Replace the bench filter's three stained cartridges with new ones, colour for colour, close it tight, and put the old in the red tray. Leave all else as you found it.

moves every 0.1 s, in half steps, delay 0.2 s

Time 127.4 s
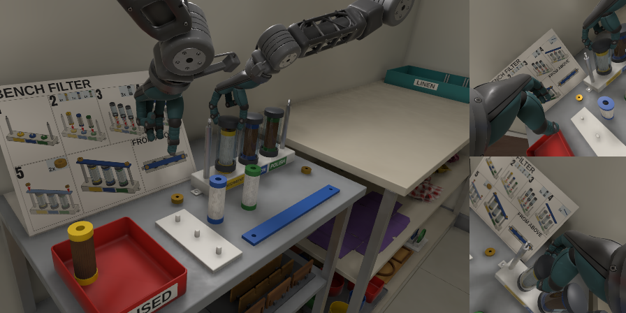C525 R503577459500600500421500562050t515511625i523575625m507577625r490543556e597502495 L473566400500600500557500418053t515487625i524419626m506419626r490460566e456454323

R504504501501612502500e444508397
R504504499503596501500
R504504499502568499500t501512499i499494499m500494499
R502504499502536499500t500499500i500499500m500499500e470496477
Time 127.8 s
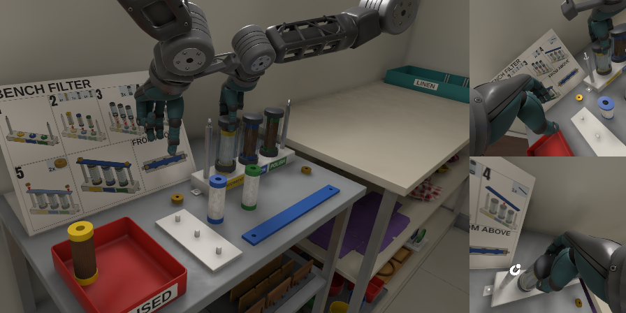C525 R503577460499600499489501599050t515511625i523575625m507576625r490543556e589506473 L473566400500600500557500418053t515487625i524419626m506419626r490460566e457454323

R502504499500496500500t500497500i500502500m500502500
R502504499500458500500t500496500i500504500m500503500
R502502499499424498500t500494500i500509500m500508500r500499502e539502575
R499498503501400497500t500498500i500509500m500507500r500498506
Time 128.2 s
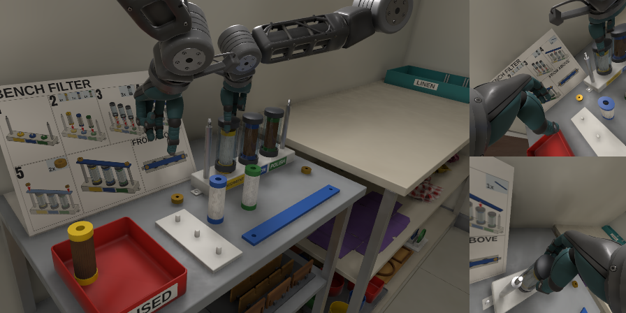C525 R504578460500600500504500600054t515509625i523578625m507579625r490543556e584505467 L473566400500600500557500418053t515487625i524419626m506419626r490460566e457454323

R498498505502388499500i500505500r500497507
R501498502499382498500t500502500i500501500m500501500r500498506e539474626
R500498500499382498500r500499504
R499498503499382498500e503452628
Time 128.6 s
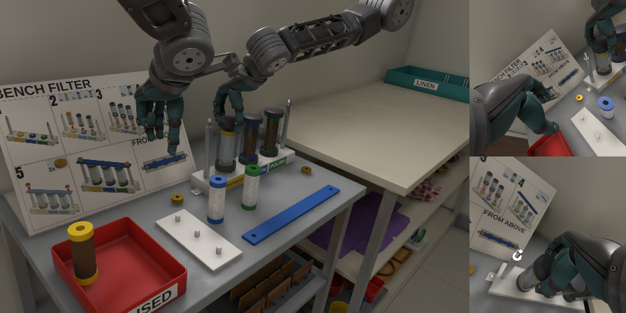C525 R503578460500600501439499579065t515506625i524587625m507586625r490540563e592504484 L473566400500600500557500418053t515487625i524419626m506419626r490460566e457454323

R500498500497382499500
R498496501497382499500r500500501e456432622
R496496501497386499500
R496496501497396499500
